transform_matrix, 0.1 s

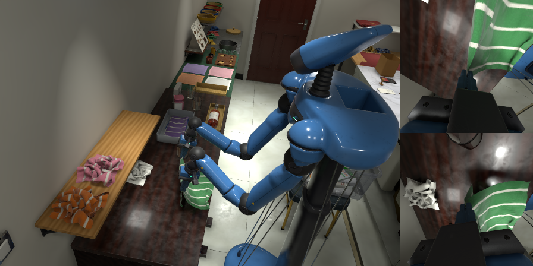R 589 -206 148, 25 6 -97, -94 -22 -25, 3. L 531 49 150, 24 5 -97, -94 -22 -25, 3. Base. Camera 350 1118 1247, 9 -82 -57, -98 -16 7
right matrix: 0.226 -0.943 0.245 0.589 -0.974 -0.219 0.056 -0.206 0.001 -0.252 -0.968 0.148; gripper: 0.003
left matrix: 0.229 -0.944 0.240 0.531 -0.974 -0.223 0.052 0.049 0.005 -0.245 -0.969 0.150; gripper: 0.003
base: 0.000 0.000 0.000

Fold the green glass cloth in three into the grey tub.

right matrix: 0.218 -0.922 0.321 0.589 -0.976 -0.206 0.069 -0.207 0.002 -0.328 -0.945 0.174; gripper: 0.005
left matrix: 0.220 -0.923 0.316 0.533 -0.976 -0.210 0.065 0.047 0.007 -0.322 -0.947 0.176; gripper: 0.005
